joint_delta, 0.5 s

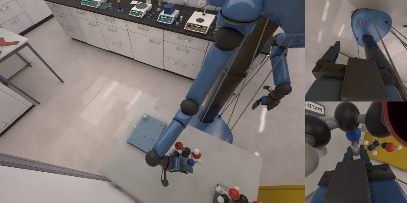R joints 32 36 53 52 -110 154, 573 -330 168, 8 82 -57, -9 58 81, 25. L joints -1 -60 135 0 -75 1, 83 215 63, 0 0 -100, 0 -100 0, 94. Torso joints 804. Base. Camera 676 -455 1002, -52 -12 -84, -12 99 -6

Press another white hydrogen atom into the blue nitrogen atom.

R501470543500483509475 L470493501499508530500 B500500500
